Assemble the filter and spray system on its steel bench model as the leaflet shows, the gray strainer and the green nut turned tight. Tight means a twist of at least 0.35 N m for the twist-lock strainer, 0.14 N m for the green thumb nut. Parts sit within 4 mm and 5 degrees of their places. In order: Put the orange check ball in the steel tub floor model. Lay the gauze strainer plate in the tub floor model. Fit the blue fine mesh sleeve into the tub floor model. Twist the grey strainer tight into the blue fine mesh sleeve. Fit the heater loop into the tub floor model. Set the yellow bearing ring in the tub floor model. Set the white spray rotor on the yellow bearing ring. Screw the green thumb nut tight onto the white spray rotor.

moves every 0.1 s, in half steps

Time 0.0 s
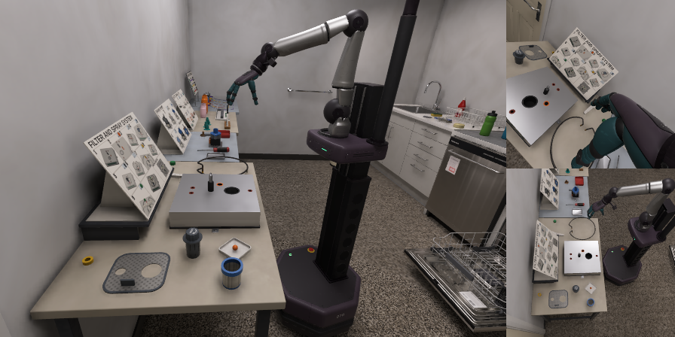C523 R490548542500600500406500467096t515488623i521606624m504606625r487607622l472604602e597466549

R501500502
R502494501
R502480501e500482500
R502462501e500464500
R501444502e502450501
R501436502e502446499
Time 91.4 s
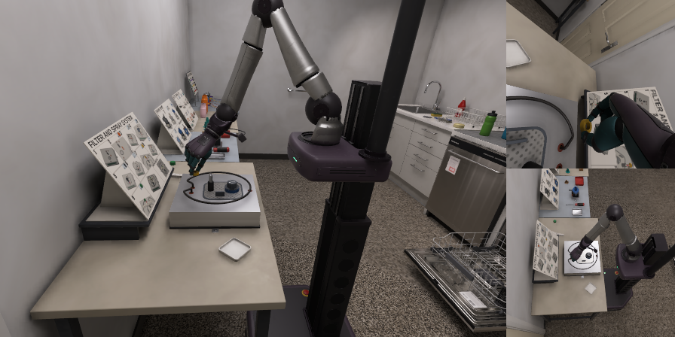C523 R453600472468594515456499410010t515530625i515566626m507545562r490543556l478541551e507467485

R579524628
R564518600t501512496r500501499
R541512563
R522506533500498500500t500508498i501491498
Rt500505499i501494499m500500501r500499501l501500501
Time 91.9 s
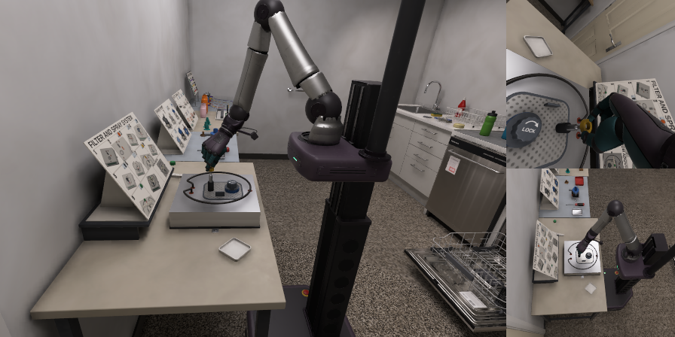C523 R462603488468594514458499409011t515530624i515566626m507545562r490543556l478541551e509469495

Rm500499503r500499502
Ri501494498r500499502l501499502
Rm500499503r500499502
R502502499
R502510499501500498500
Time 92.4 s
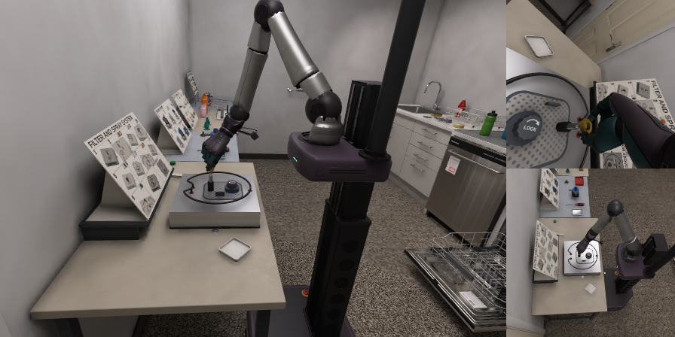C523 R462603488468594514458499409011t515529625i515566625m507544566r490542559l479540553e509470495

R502520499
R500526500
R502528501
R502526501
R502526499
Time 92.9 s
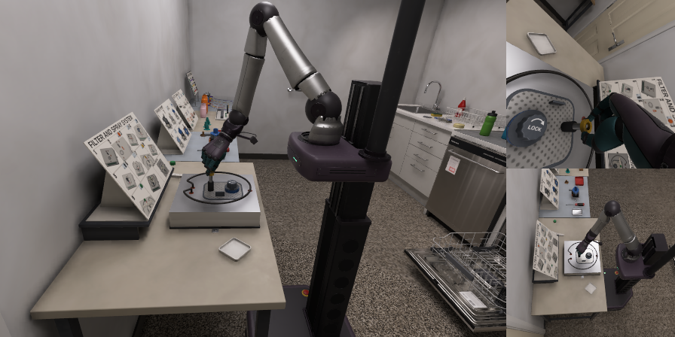C523 R462608488469594514458500409011t515529625i515566625m507544566r490542559l479540553e506473497

R502528499
R502532499
R502532501
R502530501
R502522501
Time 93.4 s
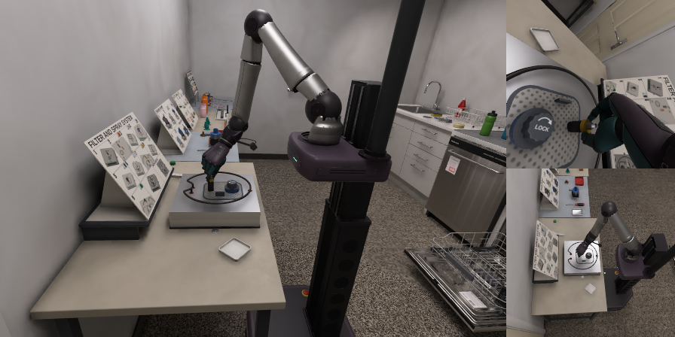C523 R462615488469594514458500409011t515529625i515566625m507544566r490542559l479540553e502478500

hold
hold
R502500499
hold
hold
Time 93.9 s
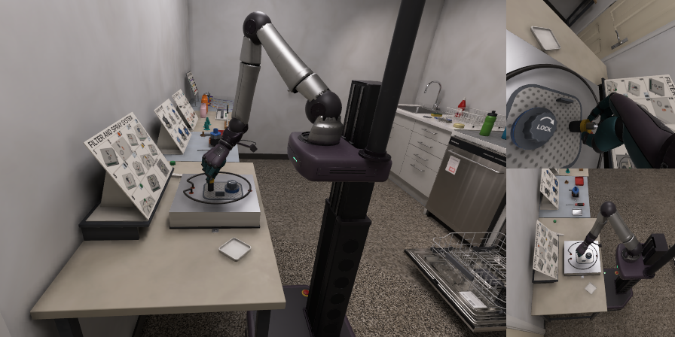C523 R462616488469594514458500409011t514529625i515566625m507544566r490542559l479540553e501480501

hold
hold
R502500499
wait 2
Rt501505499i500496500l500500501
Rt500502500i500499500l500500501
Rt500499500i500501500l500500499
Rt500497500i500503500l500500499
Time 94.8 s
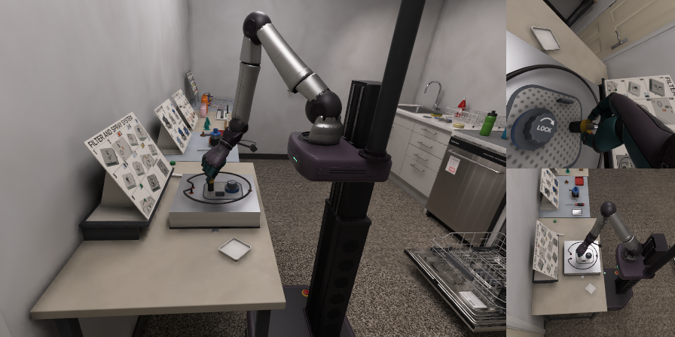C523 R462616488469594514458500409013t514528625i515567626m507544566r490542559l478540553e500480501

Rt500495500i500505500
Rt501492500i500507500m500500502r500500502l500500502
Rt501494500i500503500m500500505
Rm499500506l501498503
Rm499500505r500500502l501498503
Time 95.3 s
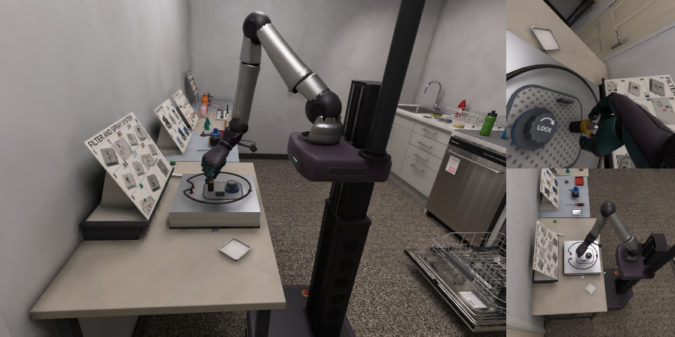C523 R462616488469594514458500409023t515520625i515573626m506543571r490542561l478539556e500480501

Rl501499503
R502498499m500500503r500500502
R502490499r500500502l500500502
R502476499m500501503r500500502
R502456501t500501500l500500501
R502438501m500501500r500499501
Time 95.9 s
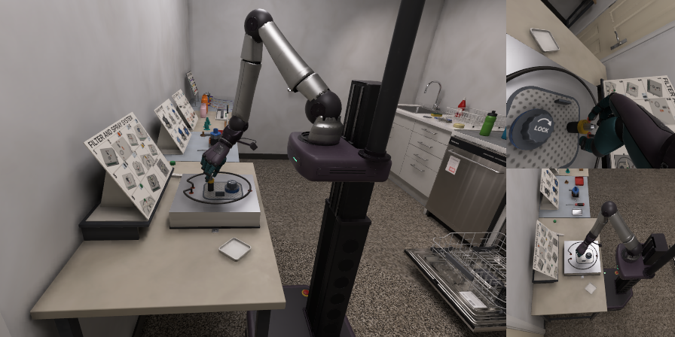C523 R462613487469594514458500409023t515520625i515573626m506544575r490541564l478538559e502477499

R502428501m500500499r500499501
R502430499
R502450501r500499501
R502472501
hold
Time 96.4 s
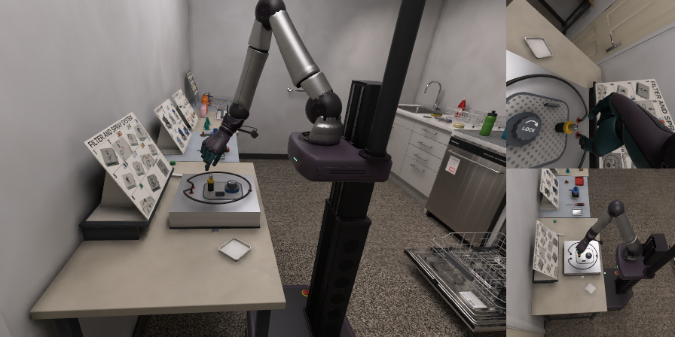C523 R462601487469594514458500409022t515521625i515573626m506544574r490540566l479539559e510468493

hold
hold
hold
B501497500
B502488500
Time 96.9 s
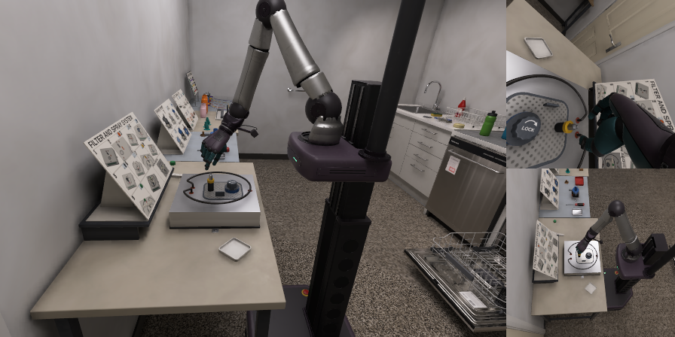C523 R462601488469594514458500409022t515521625i515573626m506544574r490540566l479539559e510468494

B505475500
B507463501
B509453501
B511445500
B512441500
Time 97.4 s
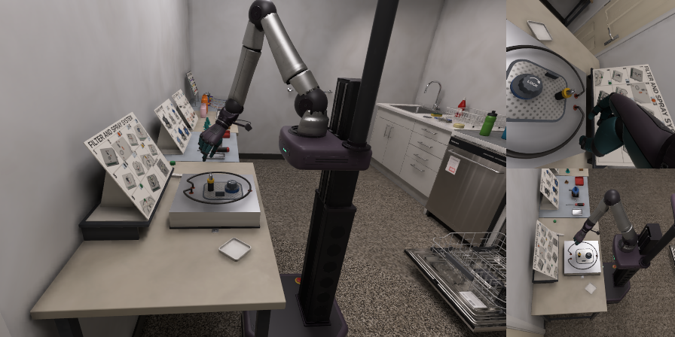C523 R455601512469594514458500409022t515521625i515573626m506544574r490540566l479539559e504468514

B511440501
B511441501
B511445501
B509453501
B507462500
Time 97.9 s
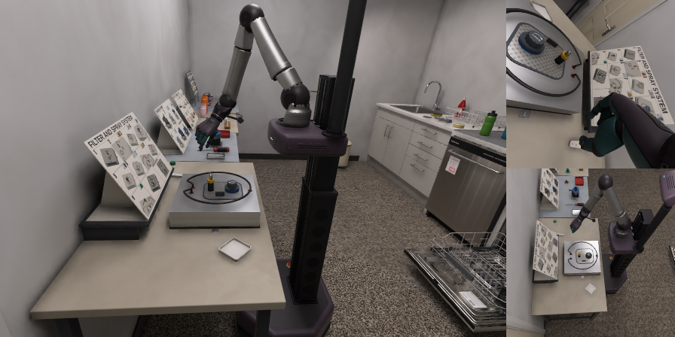C523 R446601541469594513459499409022t515521625i515573626m506544574r490540566l479539559e495468544

B505473500
B503486500
hold
hold
hold
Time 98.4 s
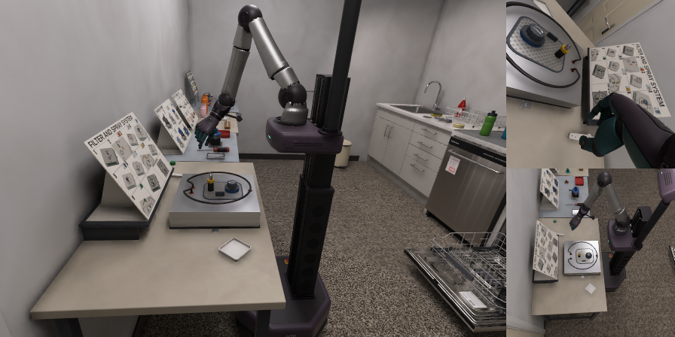C523 R445601545469594514459500409022t515521625i515573626m506544574r490540566l479539559e493468552

hold
hold
hold
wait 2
Rt500499500i500502500m500500501
Rt500492501i501510501m499501511
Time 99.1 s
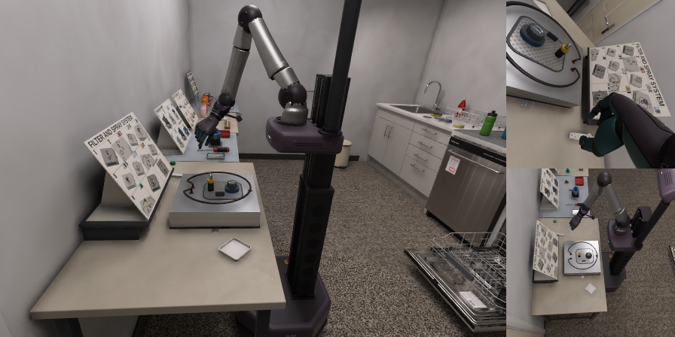C523 R445601546469594514459500409022t515521625i515573626m506544574r490540566l479539559e493468552

Rt500480501i502521501m499510532
Rt500472499i505524499m498538546
Rt500475497i504520498m501559537
Ri502512498m501544517
Ri504507498m502527502
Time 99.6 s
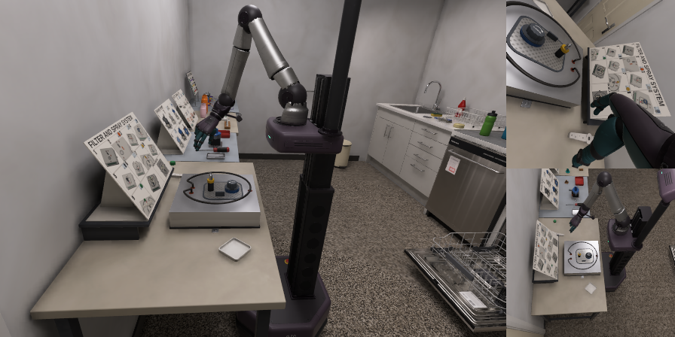C523 R445601546469594514459500409095t515490623i520604625m506596626r490540566l479539559e493468552

Rm501511499
Rm500507500
Ri501503499
hold
R501500502t500506501i501499500m500496500
R482510514499500496500t500517501i501489500m500488500
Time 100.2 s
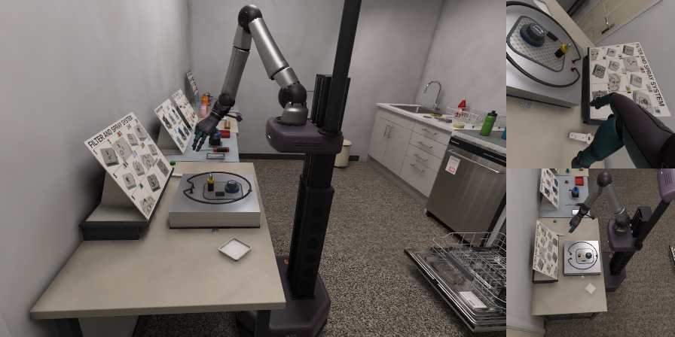C523 R445601546469594514459500409096t515489623i523602625m506606625r490540566l479539559e493468552

R456524531496498491500t500516501i500490500m500488500
R424542550494498486500t500513500i500493499m500488500
R403554565491498481500t500507500i500492499m500488500
R390562569491498479500t500508500i500489500m500488500
R383566563491496479500i500501500m501500500
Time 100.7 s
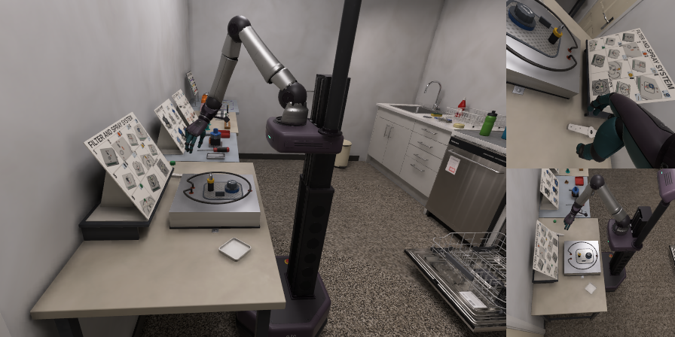C523 R433608554477597510459499409065t515508624i524588625m506587625r490540566l479539559e481479555

R377568539492496477500t500510500i500501500m500500499r500501499l500501499
R373568509492496477500t500499500i500499500m500499500r500501500l500501500
R367566484492498477500t500502500i500494500m500495500r500500499
R368564468491498479500t500498500i500498500m500498500r500500501
R383556466492498483500
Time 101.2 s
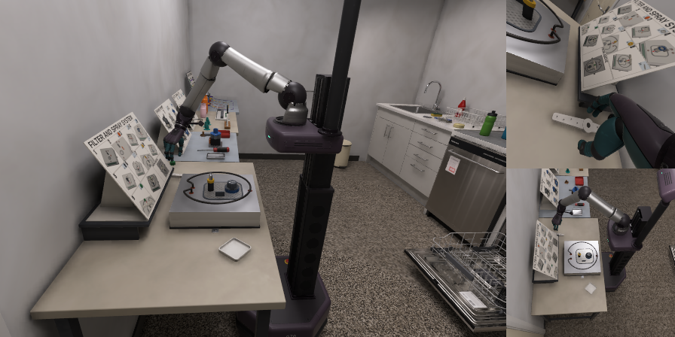C523 R405623557495600502462500408054t515514624i524583626m506583625r490540565l478539559e463505551

R407546470495498488500t501505500i500498500m500498500r499500500
R439530479t500501500i500499500m500499500r500499500e479574494
Rt500504500i500497500m500497500r500500499
Rt500497500r501500500
Rm500499500
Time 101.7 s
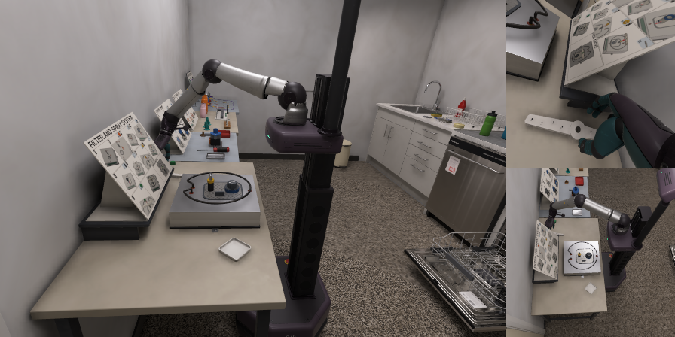C523 R393629553500600500463500407049t515517624i524581626m506581625r490540566l478539559e458519549

Rr500500501
hold
R502500499
R502518499
R502540499
R502556499
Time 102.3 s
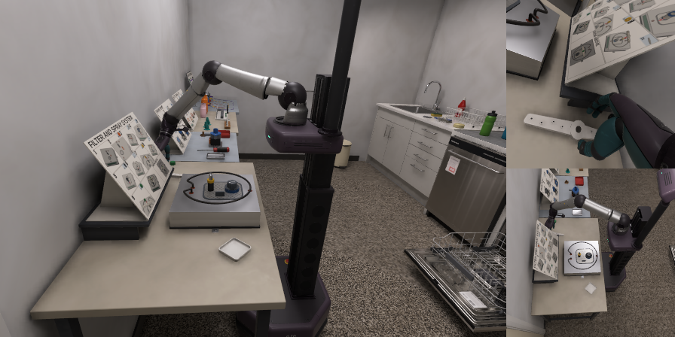C523 R393632553500600500463500407052t515514624i524581626m506580625r490540566l478540559e457521550

R501560498
R502554499
R502546499
R502530499
hold
